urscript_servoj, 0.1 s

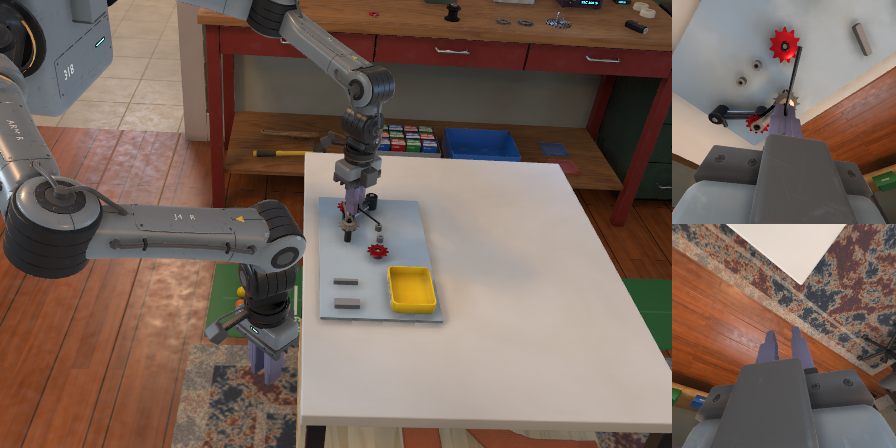R joints 71 53 -90 89 -74 -11 71, 480 -339 115, 0 0 -100, 81 -59 0, 22. L joints 75 19 -94 58 -75 -8 85, 577 168 106, 0 0 -100, -69 -72 0, 3. Torso joints 525. Base. Camera 623 -1109 984, -5 81 -59, 99 12 7
servoj([1.2309, 0.9169, -1.5768, 1.5565, -1.2866, -0.1989, 1.2386]) # right
rq_move(194) # right
servoj([1.3018, 0.3391, -1.6391, 1.0199, -1.3043, -0.1320, 1.4808]) # left
rq_move(246) # left
set_torso([0.525])
set_base([0.000, 0.000, 0.0000])

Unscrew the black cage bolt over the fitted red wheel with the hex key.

servoj([1.3403, 0.3724, -1.7099, 1.0777, -1.2752, -0.0842, 1.0812]) # left
rq_move(255) # left
set_base([0.000, 0.000, -0.0001])
